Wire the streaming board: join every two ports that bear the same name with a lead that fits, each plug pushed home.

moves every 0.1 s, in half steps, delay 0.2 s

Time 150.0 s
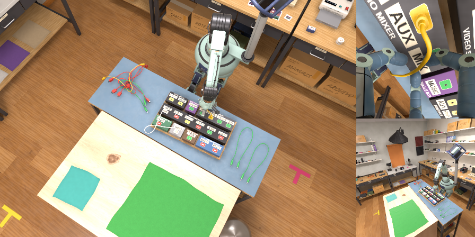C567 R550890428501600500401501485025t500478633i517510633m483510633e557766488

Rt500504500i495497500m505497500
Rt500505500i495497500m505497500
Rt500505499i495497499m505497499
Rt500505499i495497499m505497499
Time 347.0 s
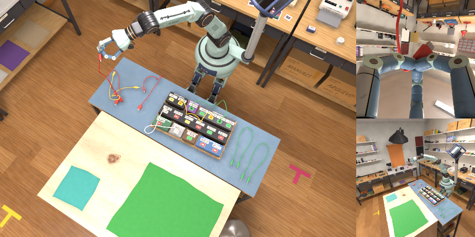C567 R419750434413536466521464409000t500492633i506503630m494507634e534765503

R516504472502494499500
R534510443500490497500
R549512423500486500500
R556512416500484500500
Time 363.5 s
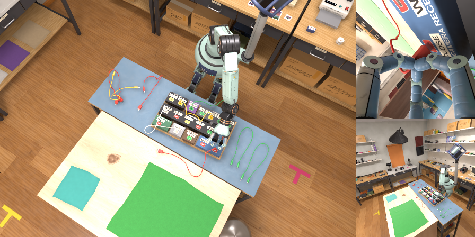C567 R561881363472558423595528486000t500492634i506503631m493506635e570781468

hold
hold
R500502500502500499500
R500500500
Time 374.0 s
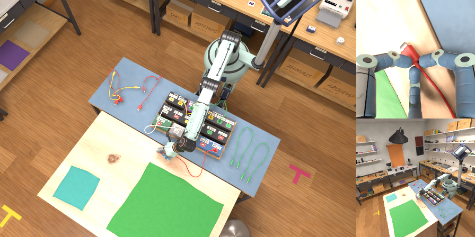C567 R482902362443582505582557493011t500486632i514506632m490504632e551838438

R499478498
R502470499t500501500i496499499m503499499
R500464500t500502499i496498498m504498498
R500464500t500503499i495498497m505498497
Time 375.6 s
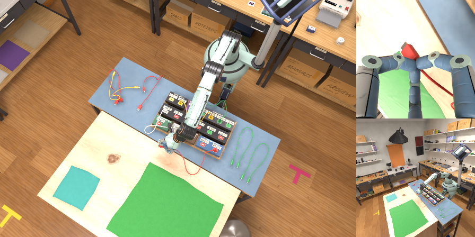C567 R487879365454589494587544477001t500493630i509504632m492503632e551809445

R530470525474520480500m514493489
R530474525475520481500
R531478524476520483500t500506497i488494491m513494491
R531480524476522483500t500505497i489495492m511495492
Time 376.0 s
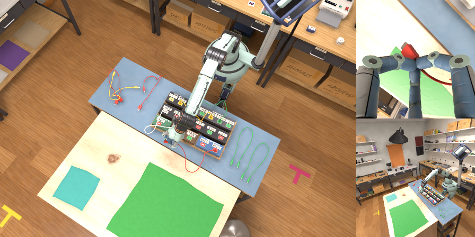C567 R494872370465592481587525458001t500493630i509504632m492503632e553792455

R530482522476522483500
R530484522478522482500t500505497
R528486523478522482500
R530486525478524482500
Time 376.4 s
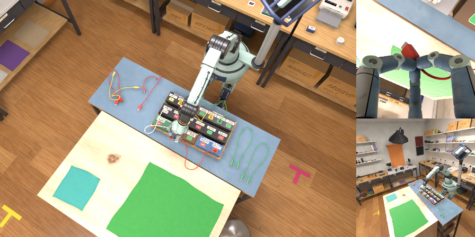C567 R501868375472591470581506442001t500493630i509504633m492503633e555780464

R531488524478524482500
R533490523479524483500
R532492521479526483500
R532492521479526483500
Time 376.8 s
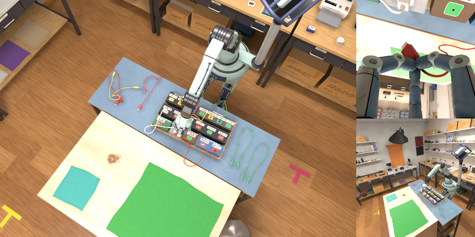C567 R508865380478588459569484429001t500493631i509504633m492503633e559772472

R531494524482526484500
R533496525482526484500
R533498523482526484500
R534498521482526484500
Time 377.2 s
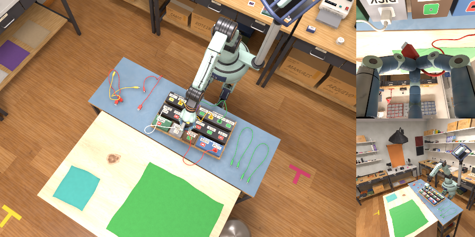C567 R515864385479584450551466421001t500493631i509504633m492503633e562767479

R534500521482526484500
R534502524482528484500
R534506524483528485500
R534508524485528484500
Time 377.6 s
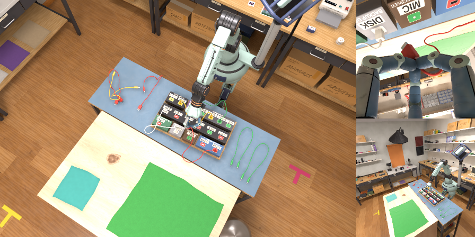C567 R522864389478579443529450419001t500493631i509504633m492503633e566762486

R534512524485530484500
R534518524485530484500
R536526523488530484500
R534540521490530485500t500506497i488494491m512494491
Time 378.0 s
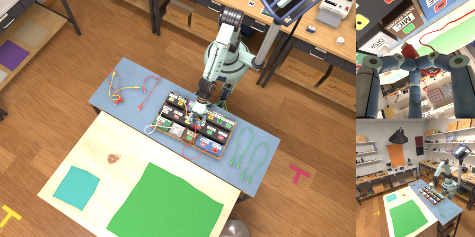C567 R529865394475576440508439421001t500493631i509504633m492503633e570760490

R530550519493528485500t500505497i489495492m511495492
R520546512498518491500
R509534505502506496500
R503518500
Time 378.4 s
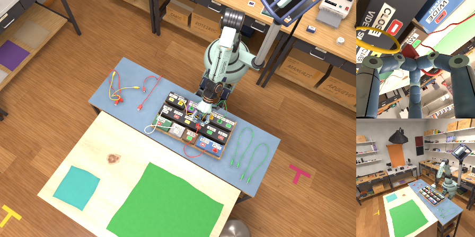C567 R536875399469574440481434427001t500493631i509504633m492503633e571760488

hold
hold
hold
hold
hold
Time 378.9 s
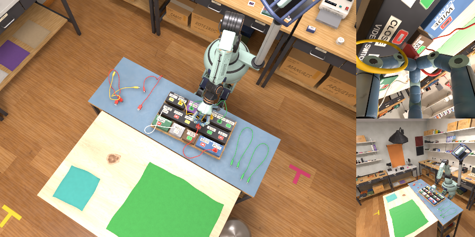C567 R537878399469575441480435427001t500493631i509504633m492503633e571762485

R503502500500504497500
R507506502499510493500
R508508504498512491500
R505508503498508494500
R501508502
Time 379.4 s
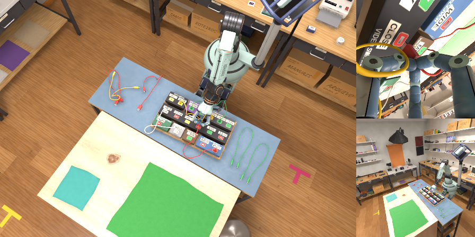C567 R538879399469576442474435428001t500493631i509504633m492503633e571762485

R499510498
R496510498
R496508498
R496504498
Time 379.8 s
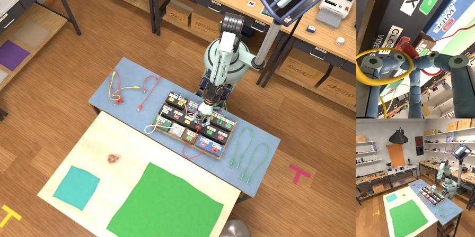C567 R538881399469576443472435429001t500493631i509504633m492503633e571762483

R499506498
R500510500
R501512502t500506496i488494491m512494491
R501514502t500507496i487494490m513493490
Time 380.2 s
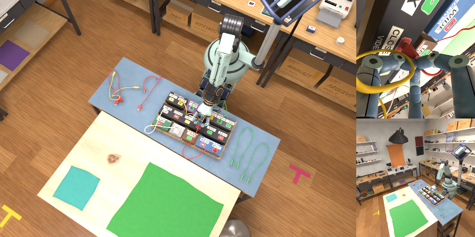C567 R537882399469576443472435429001t500493631i509504633m492503633e570763482

R503518500t500507495i486493488m515492488
R503520500t500508495i485492488
R501522502
R501522502
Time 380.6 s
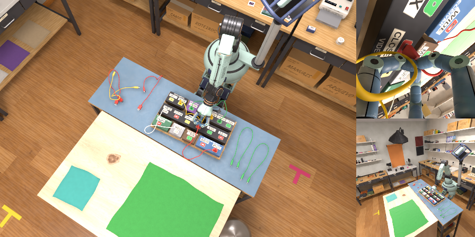C567 R538883399469575442472435430001t500495630i509505633m492505633e570764481

R500514500
hold
hold
R500504500
R500498500
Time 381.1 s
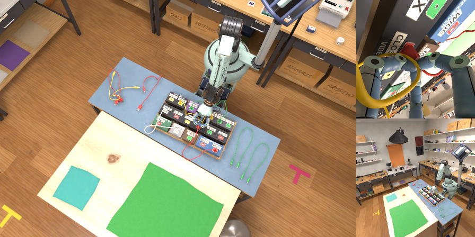C567 R538884399469575442472434430001t500495630i509506633m492505633e569764480

R500494500t500503497i489494491m511493491
R498492501t500497500i497498496m503498496
R500492503t500487502i508505499m492505499
R502490506t500486503i509507500m490507500
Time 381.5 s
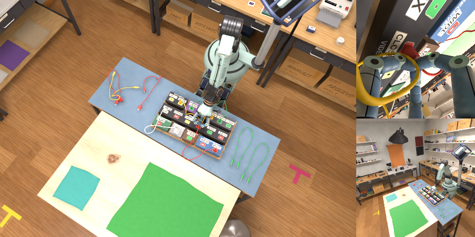C567 R538884399469576443472435429000t500494631i509504633m492504633e570764481

R506484511t500490501i509506501
R508476514i504503501
R510464520m499501500
R509450524
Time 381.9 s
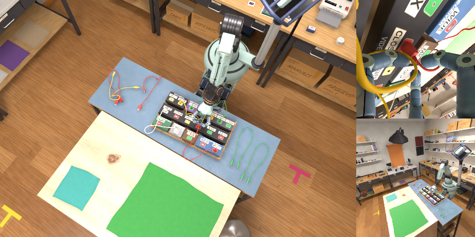C567 R538881401469576443472435429022t500481633i516509632m484509632e571762483

R496444534497502500500
R476446544493506498500
R452458555495510497500
R434470565497512500500
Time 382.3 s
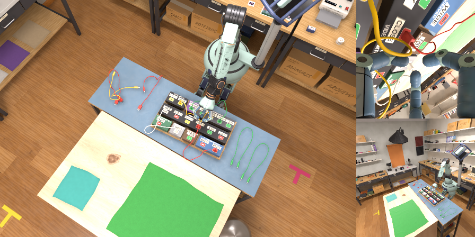C567 R539871406469575442471434430024t500480632i517510633m483510633e574757495

R423484570500516500500
R421492572501518502500
R417500573501518502500
R414506572501518502500
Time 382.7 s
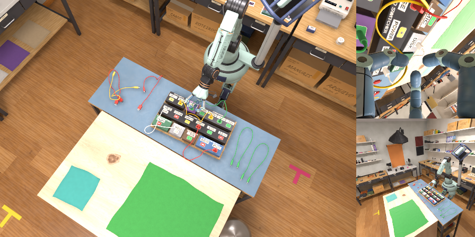C567 R527864419465574443465433435024t500480632i517510633m483510633e576754506

R411508572500520503500
R411510572498520501500
R411512572496518498500
R413512571493518495500
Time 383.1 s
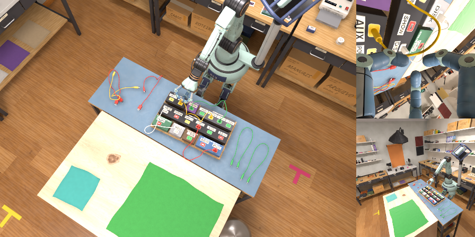C567 R509865434456574448457432440024t500480632i517510633m483510633e576754508

R413516571491516492500
R413518568487514490500
R415522567485512484500
R415524567484510480500
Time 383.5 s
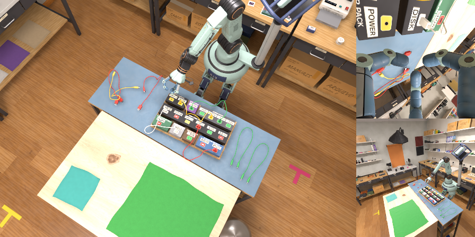C567 R491868450453573450448432449024t500480632i517510633m483510633e569755505

R415528564483506475500
R418530561481500472500
R423534558483496468500
R430534550485492468500
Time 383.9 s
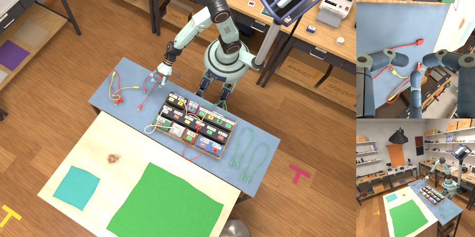C567 R473873463461573444435435461024t500480632i517510633m483510633e552760505

R438536544490486467500
R446538538494482469500
R452542530499480470500
R459544522502480470500
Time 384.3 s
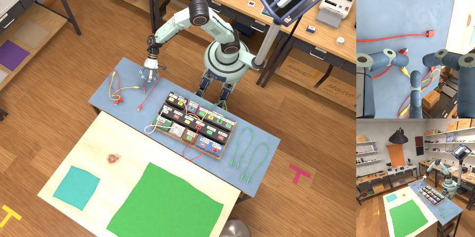C567 R458880474483573434423449463024t500480632i517510633m483510633e529773511

R471542512503484478500
R484538502503490488500
R495522497502496496500
hold
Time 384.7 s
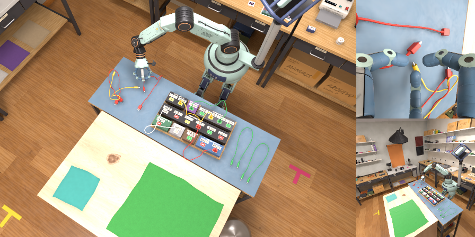C567 R450889479508575434420466451024t500480632i517510633m483510633e512789515

hold
R500500500
R500504497
R499516483
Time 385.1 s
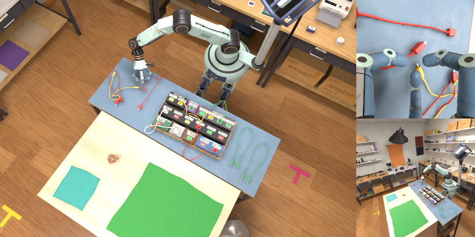C567 R449892479511575435420468449024t500480632i517510633m483510633e510792515

R499532470498500501500
R499540470
R501542479
R503530490498500501500
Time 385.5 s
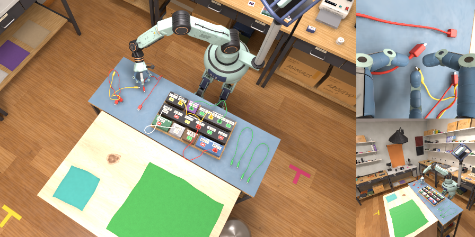C567 R449895476511575435420467450024t500480632i517510633m483510633e509794513

R502518499
R500510500
Rt500505501i496497500m504497500
hold
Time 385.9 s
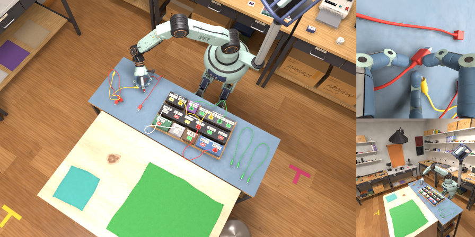C567 R449901473510574434420466450024t500481632i517510633m483511632e507798512

Ri500499500
Rt500504500m504497500
Rt500504500i499500500m504497500
Rt500504500i499500500m504497500
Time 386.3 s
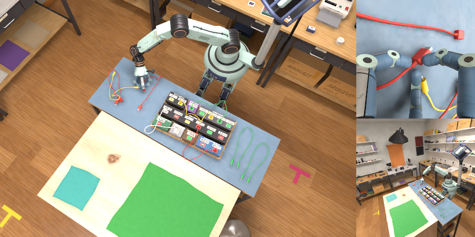C567 R449901473510575434420466450018t500485633i518510633m487508632e507798512

Rt500504500i499500500m504497500
Rt500499500m504497500
Rt500501499i497498499m502498498
Rt500503498i494496497m504497496
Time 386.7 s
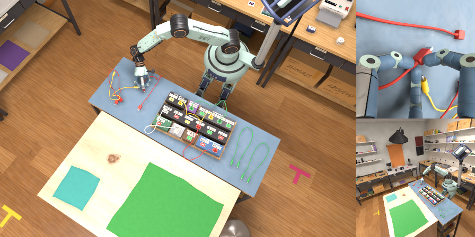C567 R449902473510574434420466450013t500489633i519511633m491506633e507798512

R502500499
R502490499
R499480498i495497498
R499474498
R500468500t500504498i498499499m505496497
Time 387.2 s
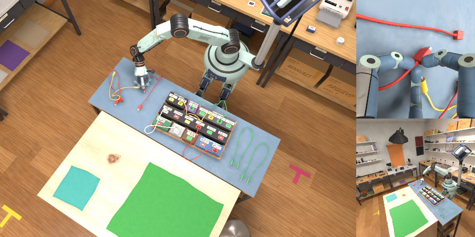C567 R449900473510574434420466450009t500490632i515509631m492505632e507797512

R500462500i497499499m505496496
R500468500t500505497i497498498m506495495
Rt500506497i496498498m507495495
Rt500506496i495497498m508494494
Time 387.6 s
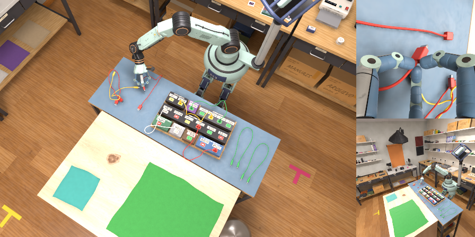C567 R449893473510575434420466450007t500490632i514508630m493506632e510793512

Rt500506496i496498498m508493493
Rt500506496m508493494
R502484499500500503500t500508495i497498499m510492492
R502456496500502510500t500505497i501501501m506494495
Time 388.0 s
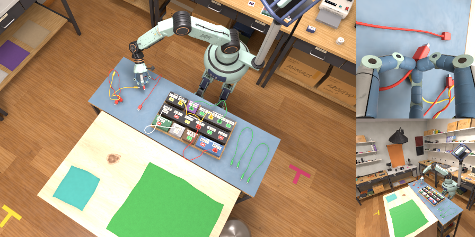C567 R449892473510575434420466450002t500491632i509505628m494506632e510792512

R506436488502502519500
R511430479502502529500t500506496i499500500m508492494
R515436470504504535500t500506497i499500501m507493495
R517446466506502536500t500507496i498499500m509492494
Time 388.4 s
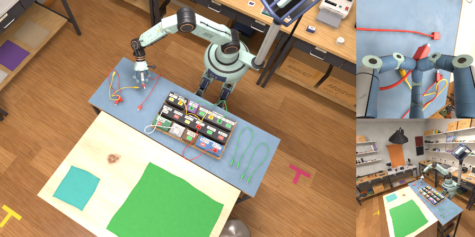C567 R450883471502575434424459450002t500492632i509505628m494507632e516786511

R517452464507500535500t500506497i500500501m507493495
R516458462509500534500t500506496
R518462461512500534500i499500500m508493494
R521466458513498536500
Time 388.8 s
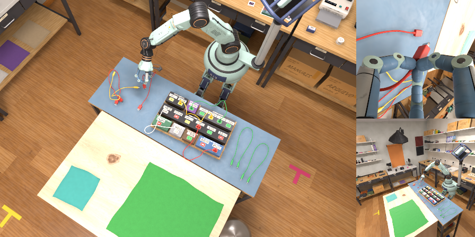C567 R453871464480576438436442449002t500492633i509505629m494507633e531772507

R521470458513496533500
R519472457516496530500
R520476454519496531500
R523478452520496532500
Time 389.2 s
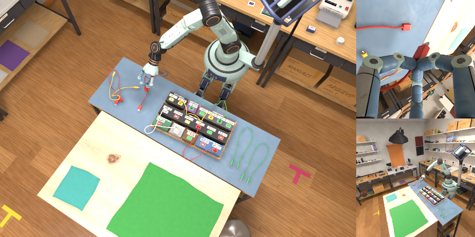C567 R456864455462574444453433442002t500492633i509505629m494507633e545764503

R523480452521496530500
R523482449524494527500
R520486454523494523500
R516490462518496516500
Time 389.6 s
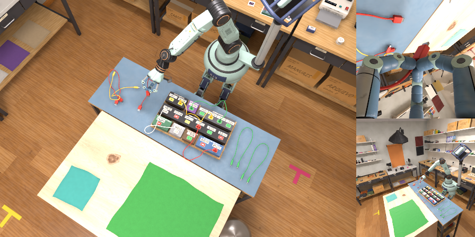C567 R461859445447572454471434431002t500492633i509505629m494507633e555761500

R512494470514498515500
R511494471514498512500
R516494465520498512500
R521494453527496512500
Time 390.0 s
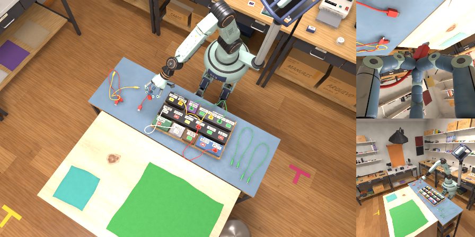C567 R464857437439570463481441421002t500492633i509505629m494507633e559760498

R527498443534496511500
R524502440536498510500
R523506442535498508500t500507495i498499499m508492493
R522510444537498504500t500507496i499499499m508492494
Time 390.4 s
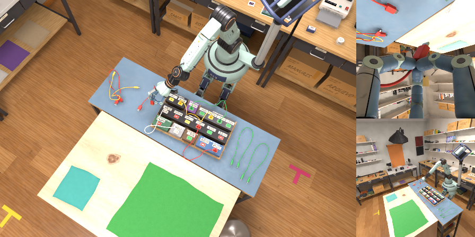C567 R469856428434571476487458410002t500492633i509505629m494507633e560761493

R522514444536500500500
R522520444536502497500
R521528448535504493500
R517538451534504488500
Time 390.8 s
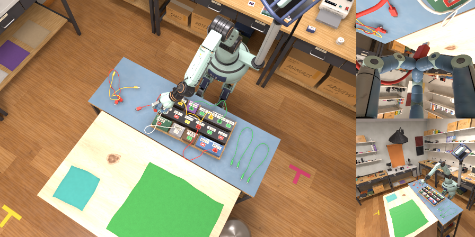C567 R473859416433574495488483402001t500492634i509504629m494507634e558767481

R517550456532504485500
R514564463530504484500
R510566474525502486500
R505556486514500492500
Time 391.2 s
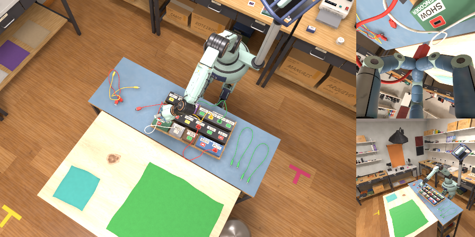C567 R477866408439578514485506401001t500492634i509504629m495507634e554780466

R502536496508500497500
hold
hold
hold
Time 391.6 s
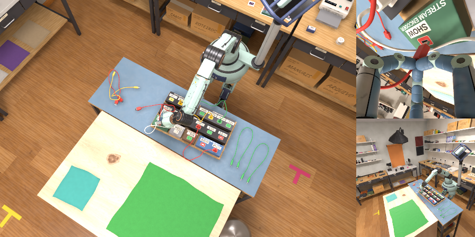C567 R479879404445579526485521403001t500492634i509504629m495507634e550791457

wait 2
R497500500
hold
R500500500
hold
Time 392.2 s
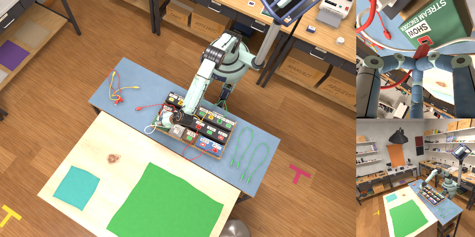C567 R479878404445579525485520403001t500492634i509504629m495507634e550791457

hold
R496500501501510507500
R492502503500520516500
R490502503499524518500
R491500502501524517500
R494502502501516512500
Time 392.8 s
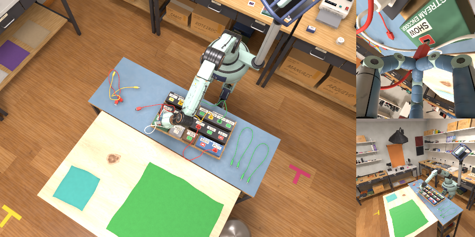C567 R478878405443576529477519405001t500492634i509504629m495507634e550794455

hold
hold
hold
hold
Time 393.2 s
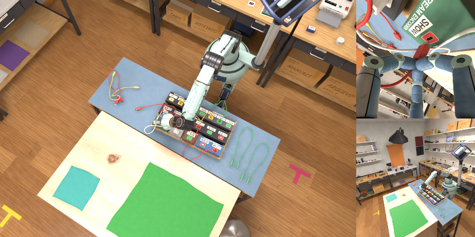C567 R476879405440571536464517408001t500492634i509504629m495507634e550798452

R503504500500496500500
R506508501497494500500
R504510502
R498510501500498500500
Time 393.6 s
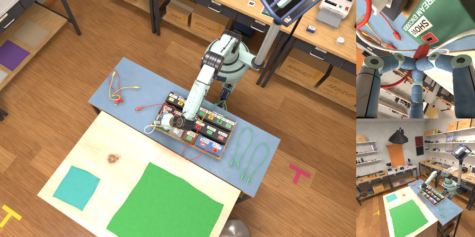C567 R477879405439571535466517407001t500492634i509504629m495507634e550798452

R496510501
R494506499
R496504501
R498508501t500507495i498499499m509491493
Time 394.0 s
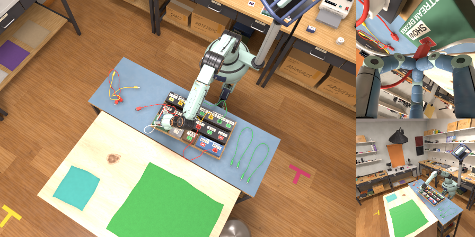C567 R476881405439572534467516407001t500493634i509504629m495507634e550797452

R501512502t500508494i496499498m510490491
R503516500t500510493i495498497m512490490
R503518500t500511492i494497496m513489488
R500520500i493497495m514488487
